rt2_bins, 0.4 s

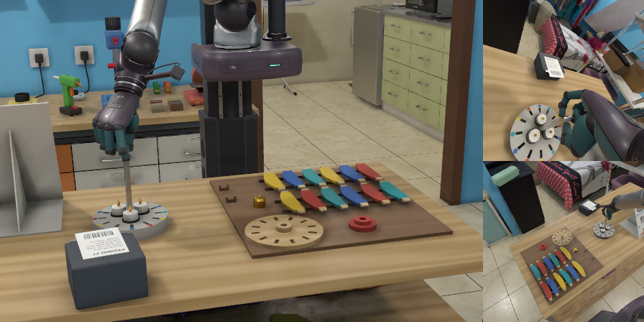R 618 -353 146, 0 0 -100, 82 -58 0, 0, tips 9 37 105, 27 55 107, 7 45 69, -10 41 62, -22 41 56. Base. Camera 1966 -395 561, -93 20 -30, 21 98 -3

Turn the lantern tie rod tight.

0 128 128 128 128 128 128 255 132 131 127 126 124 126 128 128 128 128 128 128 128 128 128 128 128 128
